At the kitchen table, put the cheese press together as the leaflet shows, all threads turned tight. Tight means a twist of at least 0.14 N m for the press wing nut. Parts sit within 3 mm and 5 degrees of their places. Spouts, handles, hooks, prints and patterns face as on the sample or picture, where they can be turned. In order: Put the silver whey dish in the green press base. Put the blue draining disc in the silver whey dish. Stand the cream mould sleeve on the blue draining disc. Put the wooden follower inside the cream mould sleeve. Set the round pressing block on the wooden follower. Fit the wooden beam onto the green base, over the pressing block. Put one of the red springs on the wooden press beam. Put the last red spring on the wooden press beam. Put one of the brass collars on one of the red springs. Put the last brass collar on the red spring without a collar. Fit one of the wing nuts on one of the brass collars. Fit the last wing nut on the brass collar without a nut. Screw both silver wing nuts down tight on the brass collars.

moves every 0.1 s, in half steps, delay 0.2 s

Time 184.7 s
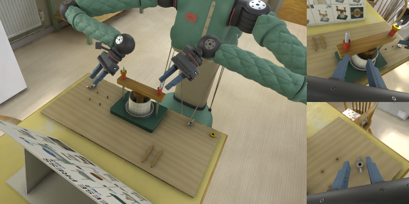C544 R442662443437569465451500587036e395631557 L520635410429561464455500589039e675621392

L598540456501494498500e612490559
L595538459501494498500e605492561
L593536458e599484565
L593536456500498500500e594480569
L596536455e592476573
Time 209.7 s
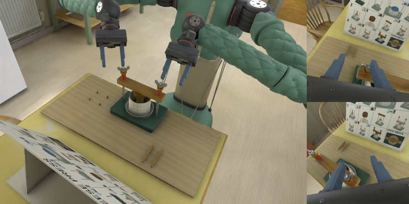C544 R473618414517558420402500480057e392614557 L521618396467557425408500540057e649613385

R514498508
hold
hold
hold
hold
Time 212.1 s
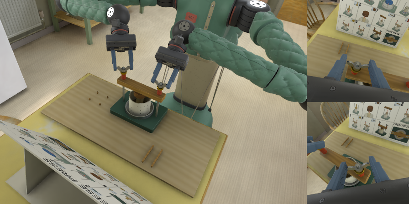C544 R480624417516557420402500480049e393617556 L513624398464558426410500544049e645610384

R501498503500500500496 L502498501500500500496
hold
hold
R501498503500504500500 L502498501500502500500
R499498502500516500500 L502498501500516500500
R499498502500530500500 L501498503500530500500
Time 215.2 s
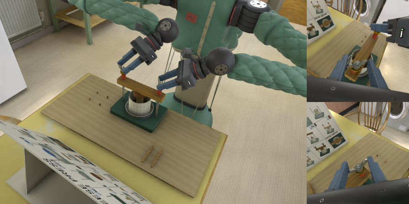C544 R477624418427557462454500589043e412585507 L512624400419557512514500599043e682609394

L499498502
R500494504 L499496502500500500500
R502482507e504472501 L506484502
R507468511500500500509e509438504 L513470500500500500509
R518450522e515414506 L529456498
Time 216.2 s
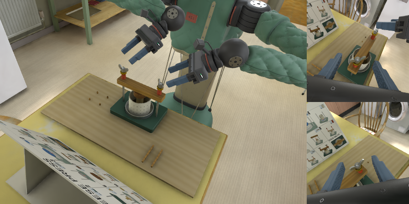C544 R482612423427557462453500588061e417561509 L521614398419557511513500599070e690605397

R508486518e515464506 L549476489
L537480493
R499498504 L520490499
hold
hold
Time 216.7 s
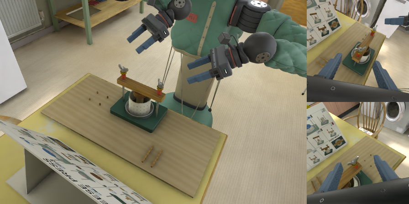C544 R487606430427557462454500589070e422545514 L535606394419557511513500599070e701603404

hold
hold
hold
L499496504
R499496504 L497496503
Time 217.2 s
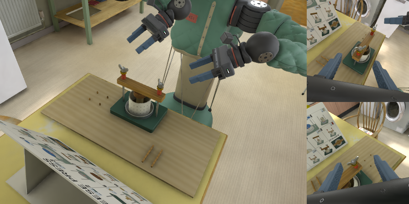C544 R487606430427557462454500589070e422545513 L536606394419557511513500599070e702603404

hold
hold
hold
hold
hold
hold
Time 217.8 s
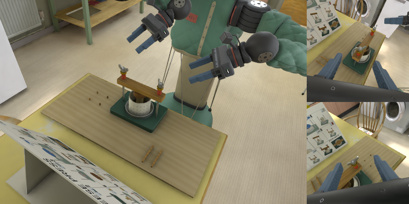C544 R486606430427557462454500589070e422545514 L536606394419557511513500599070e702603404

hold
hold
hold
hold
hold
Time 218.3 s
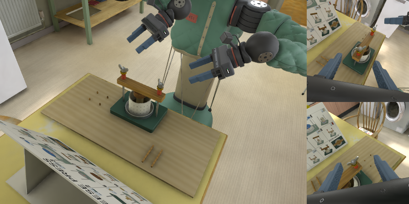C544 R487606430427557462454500589070e422545514 L536606394419557511513500599070e702603404

done
